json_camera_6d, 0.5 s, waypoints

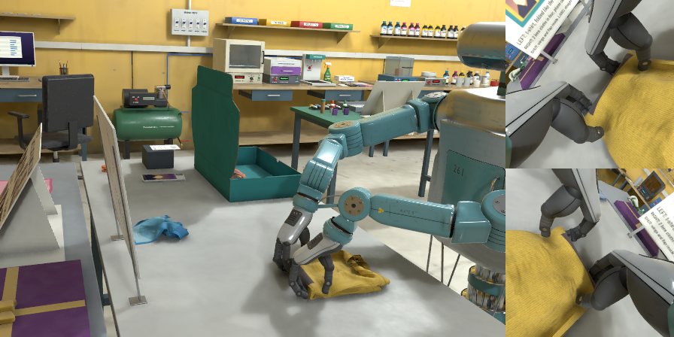R 102 234 1226, 9 93 37, -77 30 -57, 26, tips 15 24 125, 21 66 126, 4 64 126. L 134 267 1114, 12 96 27, 99 -12 -2, 31, tips 15 -22 124, 21 -68 125, 4 -67 125. Base. Camera 568, 5 -96 -27
{"right": {"position": [0.102, 0.234, 1.226], "rotation": [0.633, 0.235, -0.738, -0.770, 0.297, -0.565], "gripper": 0.026, "thumb": [0.015, 0.024, 0.125], "index": [0.021, 0.066, 0.126], "middle": [0.004, 0.064, 0.126]}, "left": {"position": [0.134, 0.267, 1.114], "rotation": [-0.009, -0.272, 0.962, 0.993, -0.116, -0.024], "gripper": 0.031, "thumb": [0.015, -0.022, 0.124], "index": [0.021, -0.068, 0.125], "middle": [0.004, -0.067, 0.125]}, "base": [0.000, 0.000, 0.000]}

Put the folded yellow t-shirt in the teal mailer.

{"right": {"position": [0.105, 0.235, 1.228], "rotation": [0.633, 0.239, -0.736, -0.767, 0.322, -0.555], "gripper": 0.004, "thumb": [0.015, 0.036, 0.124], "index": [0.021, 0.054, 0.125], "middle": [0.004, 0.053, 0.125]}, "left": {"position": [0.138, 0.268, 1.115], "rotation": [-0.008, -0.274, 0.962, 0.988, -0.149, -0.034], "gripper": 0.012, "thumb": [0.015, -0.031, 0.125], "index": [0.021, -0.058, 0.126], "middle": [0.004, -0.057, 0.126]}, "base": [0.000, 0.000, 0.000]}
